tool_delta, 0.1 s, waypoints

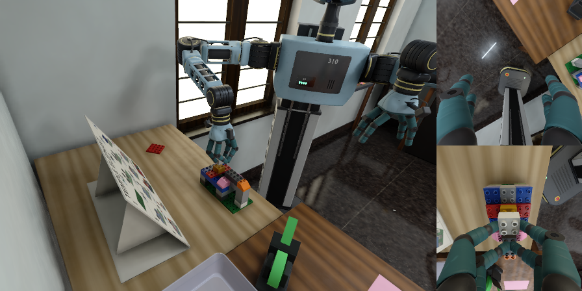R 56 494 703, 13 98 -15, 79 -1 62, 25, tips 18 -21 130, 19 20 131, -19 6 126, -19 -4 125. L 492 312 605, 0 100 1, -100 0 -1, 112, tips 19 66 131, 19 -66 131, -19 -66 131, -19 66 131. Base. Camera 624, 4 53 85, 100 -8 0

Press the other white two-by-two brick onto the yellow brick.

R500501509500499500485t500525489i500462479m500480488r500519488 L499500500 B500500500
